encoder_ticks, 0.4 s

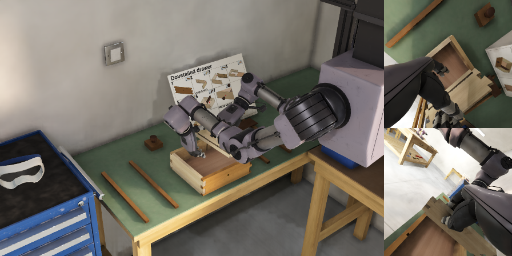R joints 32 -11 70 46 -97 -83, 542 -10 181, 1 31 -95, -11 94 31, 5, tips 15 36 124, 21 58 125, 5 56 125, -11 54 121, -29 52 109. L joints 40 -9 54 27 -89 89, 616 43 175, -5 -94 -34, -13 -33 94, 96, tips 15 9 124, 26 -102 125, 5 -103 125, -16 -102 122, -39 -98 105. Torso joints 575. Base. Camera -543 1155 1281, 62 -56 -55, -67 -74 1
2413,1925,2847,2575,940,1104,5,15,36,124,21,58,125,5,56,125,-11,54,121,-29,52,109,2503,1950,2667,2350,1034,3063,96,15,9,124,26,-102,125,5,-103,125,-16,-102,122,-39,-98,105,575,0,0,2048

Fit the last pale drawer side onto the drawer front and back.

2398,1980,2891,2525,906,1123,0,21,75,102,19,34,113,5,43,118,-11,49,119,-30,51,109,2433,2001,2784,2340,1091,2770,96,15,12,123,26,-106,124,5,-107,125,-16,-106,122,-40,-102,103,575,0,0,2048
